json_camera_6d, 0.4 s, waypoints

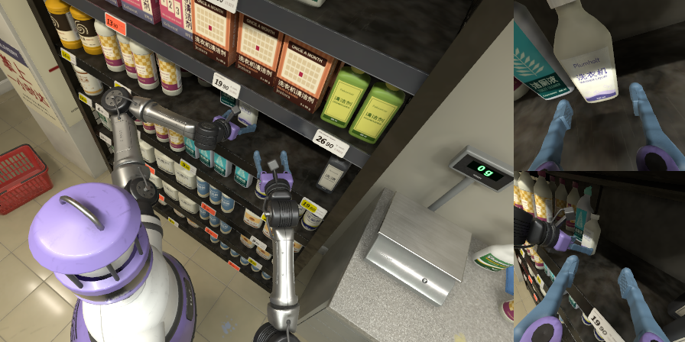R 40 -42 897, -12 -71 69, 99 -1 16, 66. L -59 -179 1075, 44 -35 82, 83 51 -23, 92. Camera 1997, 13 -57 -81
{"right": {"position": [0.040, -0.042, 0.897], "rotation": [0.107, -0.702, -0.704, 0.987, -0.008, 0.159], "gripper": 0.066}, "left": {"position": [-0.059, -0.179, 1.075], "rotation": [0.344, -0.781, -0.521, 0.828, 0.514, -0.225], "gripper": 0.092}}

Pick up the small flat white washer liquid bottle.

{"right": {"position": [0.040, -0.042, 0.897], "rotation": [0.107, -0.702, -0.704, 0.987, -0.008, 0.159], "gripper": 0.066}, "left": {"position": [-0.030, -0.212, 1.113], "rotation": [0.311, -0.752, -0.581, 0.827, 0.515, -0.225], "gripper": 0.092}}
